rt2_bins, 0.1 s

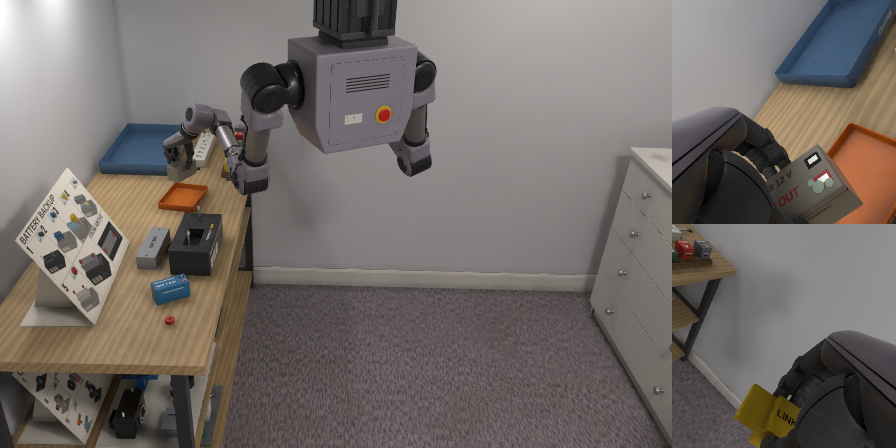R 469 -350 281, -1 0 -100, 97 -26 0, 28, tips 15 25 124, 22 68 125, 5 68 125, -12 43 56, -28 40 51. L 574 311 176, -2 0 -100, -84 -54 1, 39, tips 15 -21 124, 23 -74 125, 5 -74 125, -12 -43 56, -28 -40 51. Base. Camera -1411 809 1099, 76 -42 -50, -47 -88 4

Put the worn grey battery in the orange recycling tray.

0 128 128 128 128 128 128 221 128 128 128 128 128 128 128 128 128 128 128 128 128 128 128 142 125 119 128 128 121 193 128 128 128 128 128 128 128 128 128 128 128 128 128 128 128 128 128 128
